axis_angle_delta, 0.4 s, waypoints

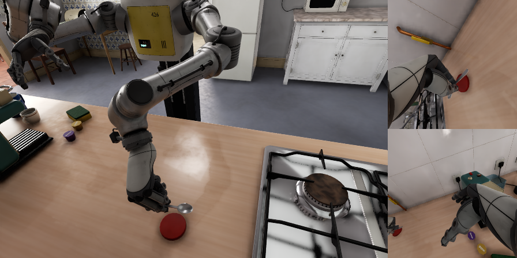R 645 -77 269, 33 67 -67, 87 -48 -6, 104, tips 9 -10 133, 25 112 135, 7 113 135, -11 113 131. L 823 370 60, -10 47 -88, -98 -19 1, 0, tips 17 -43 134, 18 -59 136, 7 -49 68, -11 -46 61. Camera 1039 549 488, -72 -30 -62, -33 94 -7

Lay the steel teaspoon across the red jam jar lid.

right rotation: 0.01 -0.85 0.53 0.1
left position: 1.7 2.7 -1.7; rotation: 0.59 -0.42 -0.69 0.7; thumb: 0.2 -1.5 -0.6; index: 0.2 1.6 -0.6; middle: 0.0 0.0 0.0; ring: 0.0 -0.1 0.0
